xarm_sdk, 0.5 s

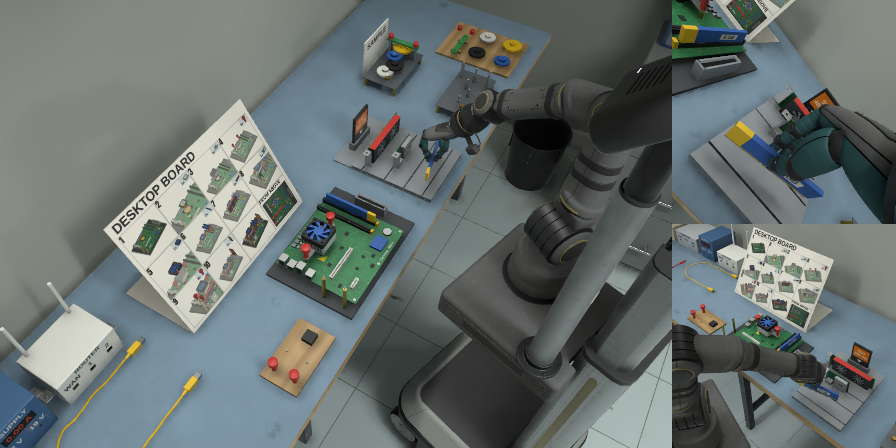R 423 -51 90, 0 0 -100, 91 41 0, 2, tips 12 31 105, 21 45 106, 5 47 105. Base. Camera -177 807 1157, 45 -41 -79, -67 -74 0
arm.set_servo_cartesian([422.9, -51.4, 89.8, 179.8, 0.2, 114.2])
arm.set_gripper_position(21)
arm.move_thumb(12.1, 31.2, 104.6)
arm.move_index(20.5, 45.1, 106.0)
arm.move_middle(5.3, 46.5, 105.2)
base.move(0.0, 0.0, 0.0)

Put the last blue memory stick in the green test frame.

arm.set_servo_cartesian([436.7, 76.5, 121.4, 179.3, 0.6, 155.8])
arm.set_gripper_position(0)
arm.move_thumb(13.8, 45.7, 99.6)
arm.move_index(18.4, 37.7, 102.9)
arm.move_middle(5.4, 40.4, 102.4)
base.move(0.0, 0.1, 0.0)
